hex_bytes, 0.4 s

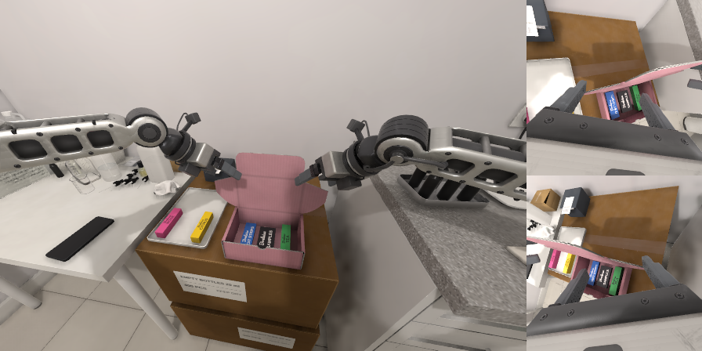R 137 264 369, -36 76 54, 93 24 29, 95. L -110 264 408, 52 75 41, 79 -24 -56, 95. Base. Camera 1206, 0 55 83, 100 0 0

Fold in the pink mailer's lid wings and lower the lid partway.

80180896F8117FB7EA22E7F980F9658127F180F230800800800
